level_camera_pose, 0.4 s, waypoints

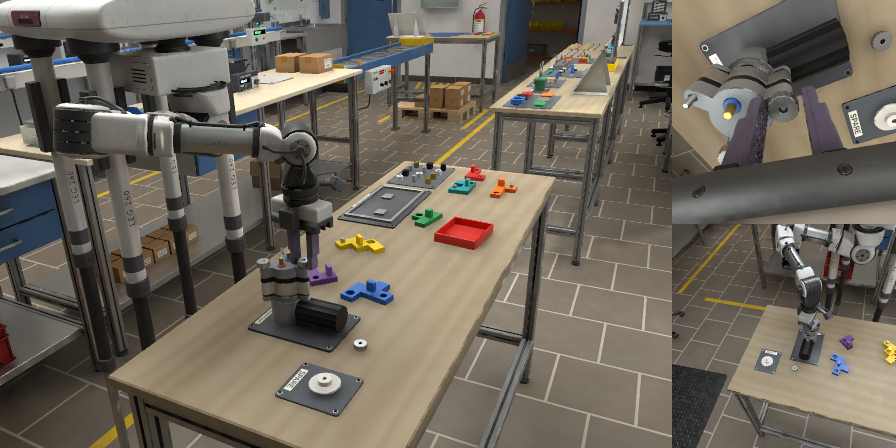R -78 483 987, -1 100 0, 79 1 -62, 31. Base. Camera 628, -1 39 92, 100 4 0
R480621497499600500579501438031 B500500500

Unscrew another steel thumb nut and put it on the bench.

R481621497499600500569501428020
